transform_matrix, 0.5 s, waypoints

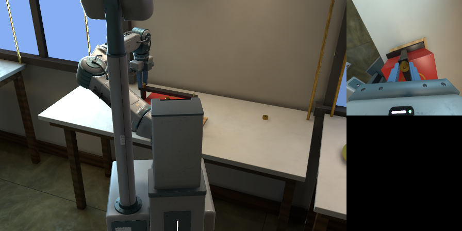R 571 101 199, -1 0 -100, 77 -64 0, 26. Base. Camera -1002 67 939, 86 -6 -50, -7 -100 0
matrix: 0.636 0.772 -0.005 0.571 0.772 -0.636 -0.001 0.101 -0.004 -0.004 -1.000 0.199; gripper: 0.026
base: 0.000 0.000 0.000

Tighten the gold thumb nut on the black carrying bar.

matrix: 0.446 0.895 -0.004 0.572 0.895 -0.446 0.001 0.100 -0.001 -0.004 -1.000 0.199; gripper: 0.015
base: 0.000 0.000 0.001
